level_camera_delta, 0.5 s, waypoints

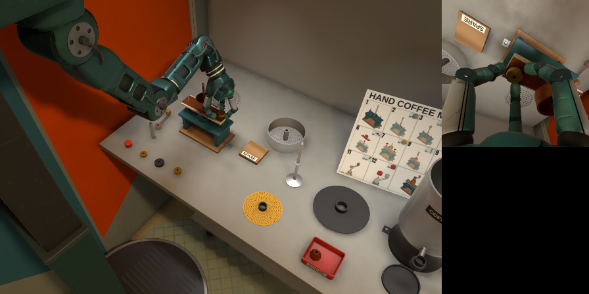R -17 867 919, 0 100 0, -80 0 60, 34, tips 0 -26 152, 22 13 153, -21 12 152. Base. Camera 1774, -2 75 66, 100 2 0

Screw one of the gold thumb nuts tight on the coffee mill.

R522499496500500500502t500500500i501501500m499500500 B500500500
